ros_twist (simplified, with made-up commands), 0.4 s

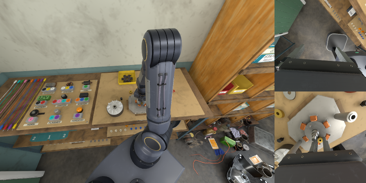R 296 -351 86, 0 0 -100, -92 -39 0, 17. L 325 440 327, 0 0 -100, 0 -100 0, 110. Base. Head -43 52. Camera 26 -51 739, 45 -42 -79, -68 -73 0

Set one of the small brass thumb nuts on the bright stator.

right_twist: {linear: {x: 0.001, y: 0.001, z: 0.001}, angular: {x: 0.00, y: 0.00, z: -0.28}}
right_gripper: {position: 0.032}
left_twist: {linear: {x: 0.001, y: 0.001, z: -0.001}, angular: {x: 0.00, y: 0.00, z: 0.00}}
left_gripper: {position: 0.110}
cmd_vel: {linear: {x: 0.000, y: 0.000}, angular: {z: 0.000}}
head: {pan: 0.00, tilt: 0.00}
